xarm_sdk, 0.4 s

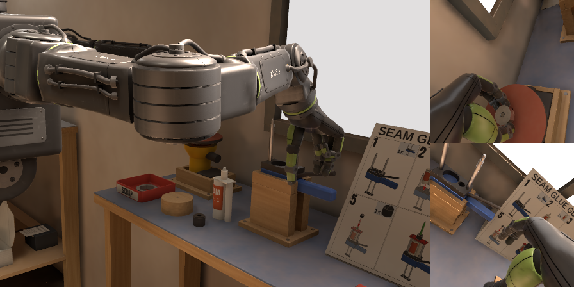R 458 -388 205, 1 0 -100, 99 12 1, 70, tips 15 4 125, 24 89 125, 6 90 126, -10 40 66, -22 39 60. L 597 153 165, 1 1 -100, -79 62 0, 24, tips 15 -27 124, 23 -66 125, 6 -66 125, -10 -41 57, -21 -41 52. Base. Camera -193 -981 465, 58 78 -24, 81 -59 4
right.set_servo_cartesian([457.6, -387.7, 205.5, 179.5, 0.0, 96.7])
right.set_gripper_position(623)
right.move_thumb(15.2, 4.2, 124.7)
right.move_index(24.2, 89.5, 125.4)
right.move_middle(5.9, 89.7, 125.6)
right.move_ring(-10.2, 40.5, 66.0)
right.move_little(-21.6, 38.8, 59.7)
left.set_servo_cartesian([596.7, 152.8, 165.2, -179.9, 0.7, -128.2])
left.set_gripper_position(213)
left.move_thumb(15.3, -27.0, 124.1)
left.move_index(23.5, -66.0, 125.4)
left.move_middle(5.7, -66.2, 124.6)
left.move_ring(-10.2, -41.4, 56.6)
left.move_little(-21.4, -40.6, 51.7)
base.move(0.0, 0.0, 0.0)

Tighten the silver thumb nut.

right.set_servo_cartesian([458.0, -387.7, 205.3, 179.6, 0.0, 96.7])
right.set_gripper_position(626)
right.move_thumb(15.2, 4.3, 124.7)
right.move_index(24.1, 90.0, 125.4)
right.move_middle(5.8, 90.2, 125.6)
right.move_ring(-10.3, 40.6, 65.3)
right.move_little(-21.3, 38.8, 59.7)
left.set_servo_cartesian([598.5, 153.0, 164.9, -179.9, 0.4, -164.5])
left.set_gripper_position(83)
left.move_thumb(15.4, -37.9, 121.2)
left.move_index(22.5, -60.9, 123.4)
left.move_middle(5.8, -63.0, 123.6)
left.move_ring(-10.2, -43.4, 55.6)
left.move_little(-21.0, -40.8, 51.6)
base.move(0.1, 0.0, 0.0)
